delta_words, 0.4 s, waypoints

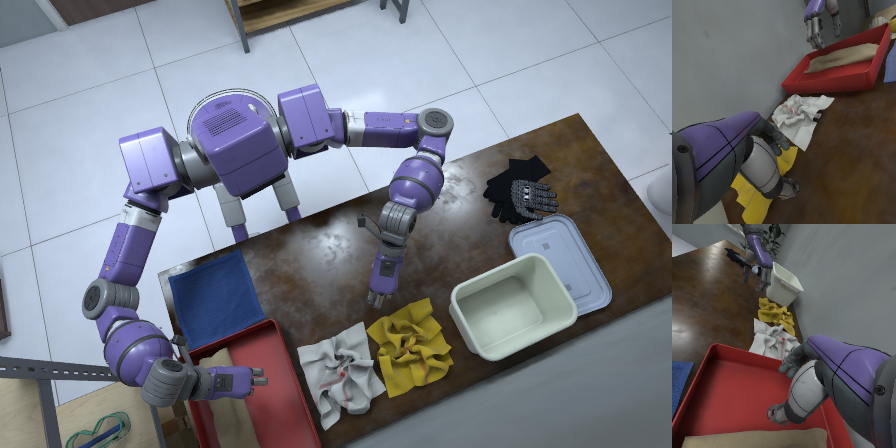R -215 1068 23, 4 100 0, 100 -4 -2, 50, tips 15 14 125, 24 79 125, 6 80 125, -10 40 66. L 100 1097 239, -1 100 -8, 19 8 98, 45, tips 15 -17 124, 24 -77 126, 7 -76 126, -10 -40 66. Base. Camera 1200, 0 94 35, 100 0 0

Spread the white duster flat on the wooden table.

R right 37 down 3 away 14 cw 7 close 6t500506500i500497500m500497500r500500500 L left 4 down 1 near 18 cw 2t500500500i500500500m500500500r500500501 B500500500
